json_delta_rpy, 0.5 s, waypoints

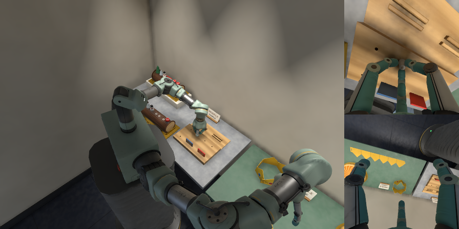R 387 -506 467, 0 0 -100, 0 100 0, 142, tips 0 -82 147, 71 41 147, -71 41 147. L 503 126 53, -1 0 -100, 97 -26 -1, 18, tips 0 16 147, 15 -9 146, -15 -9 146. Base. Camera -54 -579 1193, 30 61 -73, 89 -45 -1

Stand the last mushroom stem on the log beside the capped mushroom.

{"right": {"position": {"x": -0.1, "y": -0.1, "z": 0.0}, "rotation": {"roll": -0.1, "pitch": 0.0, "yaw": 0.0}}, "left": {"position": {"x": 0.1, "y": 0.0, "z": -4.0}, "rotation": {"roll": 0.0, "pitch": -0.1, "yaw": 0.0}, "grip": 0.00, "thumb": {"thumb_x": 0.0, "thumb_y": -5.9, "thumb_z": -0.3}, "index": {"index_x": -4.7, "index_y": 3.4, "index_z": -0.6}, "middle": {"middle_x": 4.1, "middle_y": 2.7, "middle_z": -0.3}}}
